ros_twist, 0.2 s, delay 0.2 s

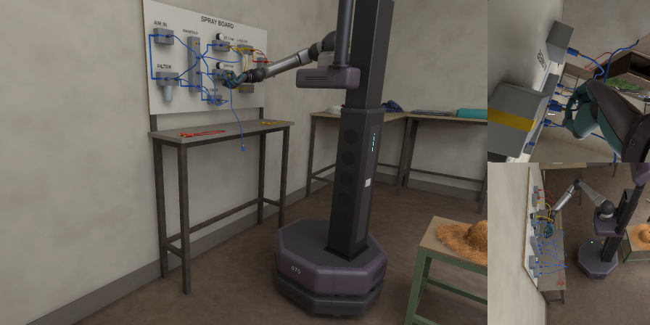R 568 233 1048, 20 87 45, -17 48 -86, 0, tips 16 36 107, 20 49 107, 7 45 63, -10 43 56, -22 42 51. Base. Camera -670 1207 996, 71 -66 -25, -67 -74 2

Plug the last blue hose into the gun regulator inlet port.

twist: {linear: {x: -0.038, y: -0.047, z: 0.000}, angular: {x: 0.00, y: 0.00, z: 0.00}}
gripper: {position: 0.000}
thumb: {thumb_x: 0.000, thumb_y: 0.000, thumb_z: 0.000}
index: {index_x: 0.000, index_y: 0.000, index_z: 0.000}
middle: {middle_x: 0.000, middle_y: 0.000, middle_z: 0.000}
ring: {ring_x: 0.000, ring_y: 0.000, ring_z: 0.000}
little: {little_x: 0.000, little_y: 0.000, little_z: 0.000}
cmd_vel: {linear: {x: 0.000, y: 0.000}, angular: {z: 0.00}}
